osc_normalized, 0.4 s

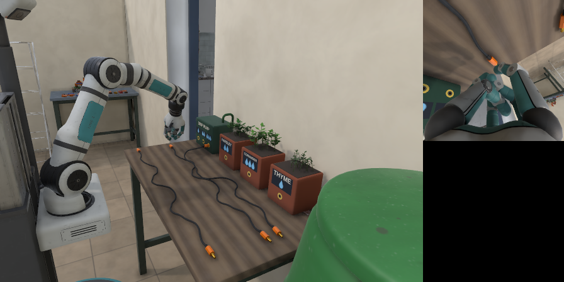R 553 373 868, 0 37 -93, 0 93 37, 21, tips 0 31 91, 14 -4 147, -7 -14 108, 2 -9 124, -13 -4 146. Base. Camera 95 -908 1338, 45 83 -34, 88 -47 2

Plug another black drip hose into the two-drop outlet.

[0.006, 0.004, -0.256, -0.137, 0.000, 0.001, 0.62, 0.000, 0.000, 0.000, 0.000, 0.000, 0.000, 0.000, 0.000, 0.000, 0.000, 0.000, 0.000, 0.000, 0.000, 0.000, 0.000, 0.000, 0.000]
